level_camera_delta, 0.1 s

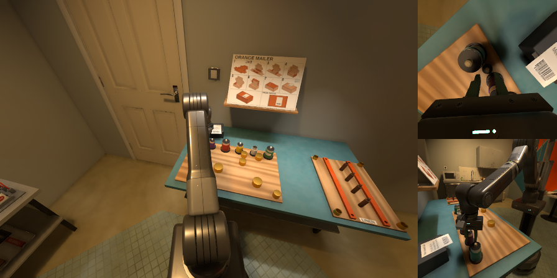R -20 710 834, 0 100 0, 68 0 73, 30. Base. Camera 1540, 0 65 76, 100 0 0

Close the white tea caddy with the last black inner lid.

R500518500500484500500 B500500500
